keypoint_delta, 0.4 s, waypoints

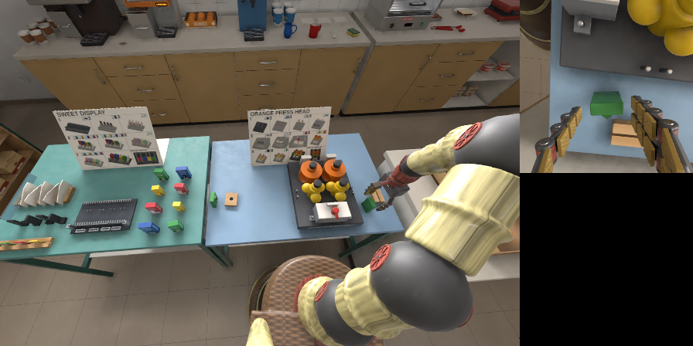R 521 826 379, 0 100 0, -23 0 97, 72. Base. Camera 927, 0 84 54, 100 0 0

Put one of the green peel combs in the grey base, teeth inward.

R500525500500499500501499500 B500500500
